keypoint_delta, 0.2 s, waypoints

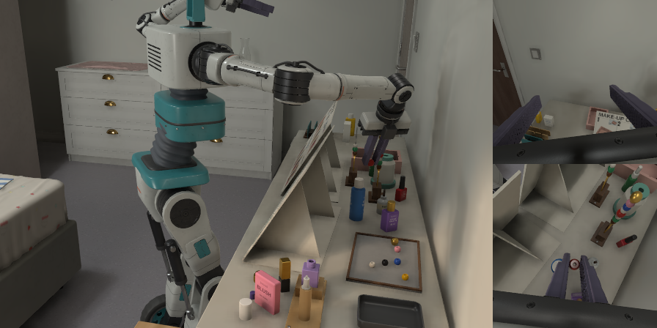R 366 458 1376, -8 89 44, 98 0 18, 19. L 85 70 2004, 96 29 3, 7 -14 -99, 128. Base. Camera 640, 0 33 95, 100 -1 0

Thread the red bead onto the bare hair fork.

R509481550504500497467500496 L500500500500500500500500500 B500500500
